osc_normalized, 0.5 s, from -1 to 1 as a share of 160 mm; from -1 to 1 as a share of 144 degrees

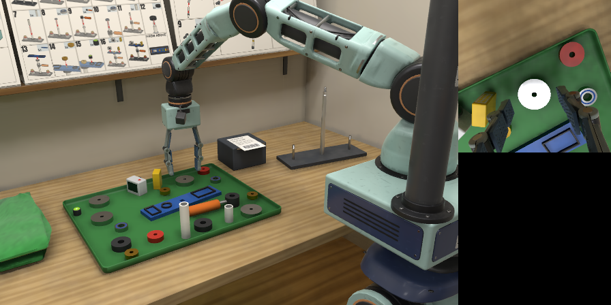R 647 182 59, 0 0 -100, -18 -98 0, 68. Base. Camera -451 705 568, 79 -49 -36, -53 -85 -2

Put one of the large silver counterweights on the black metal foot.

[0.000, 0.002, -0.183, 0.000, 0.000, 0.000, 0.01, 0.000, 0.000, 0.000]
